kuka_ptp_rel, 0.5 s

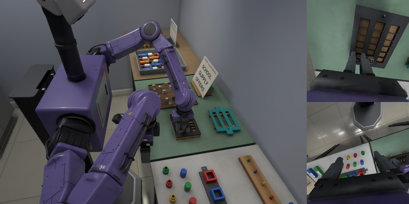R joints 146 67 63 142 86 111 -146, 298 -199 236, 0 0 -100, 0 100 0, 94. L joints 119 10 48 96 -42 -64 0, 471 28 50, -1 0 -100, 99 13 -1, 17. Torso joints 753. Base. Camera 307 -588 819, 3 73 -69, 100 -3 1

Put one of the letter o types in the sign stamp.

R: PTP_REL {A1 -0.07, A2 -0.07, A3 -0.05, A4 -0.12, A5 -0.03, A6 -0.05, A7 -0.06}
L: PTP_REL {A1 -0.39, A2 -0.19, A3 -0.12, A4 -0.55, A5 0.00, A6 0.06, A7 -0.31}
L: GRIP(11.3)
